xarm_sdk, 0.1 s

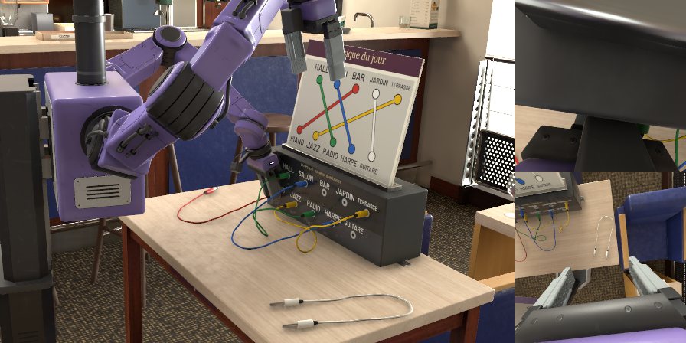R 398 -366 481, 25 3 -97, 25 -97 4, 94. L 540 179 57, 34 7 -94, 21 -98 0, 24. Base. Camera -89 -1396 644, 33 90 -30, 94 -34 3
right.set_servo_cartesian([398.4, -366.4, 481.0, 177.8, -14.1, 15.0])
right.set_gripper_position(850)
left.set_servo_cartesian([539.7, 179.2, 57.4, -180.0, -20.3, 12.3])
left.set_gripper_position(213)
base.move(0.0, 0.0, 0.0)

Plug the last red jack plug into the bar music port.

right.set_servo_cartesian([397.7, -366.2, 481.4, 177.7, -14.1, 15.0])
left.set_servo_cartesian([511.7, 176.3, 99.5, -180.0, -20.3, 14.1])
